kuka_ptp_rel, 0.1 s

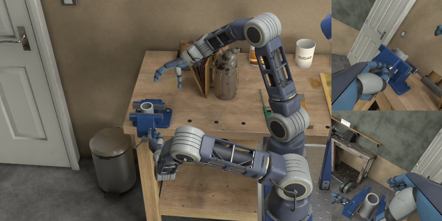R joints 43 19 4 111 77 46 -87, 676 -324 1138, 26 40 -88, 96 -7 26, 81, tips 13 -11 103, 18 89 104, 3 90 105, -11 90 102. L joints 4 63 25 102 110 56 -85, 688 -198 959, -33 -93 -13, -94 33 4, 0, tips 28 -66 80, 26 -98 99, 4 -34 54, -8 -32 49. Torso joints 577. Camera 385 1241 2328, 15 -75 -64, -99 -14 -6

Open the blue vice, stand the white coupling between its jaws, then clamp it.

L: SET_index({index_x -0.2, index_y 2.8, index_z 1.2})
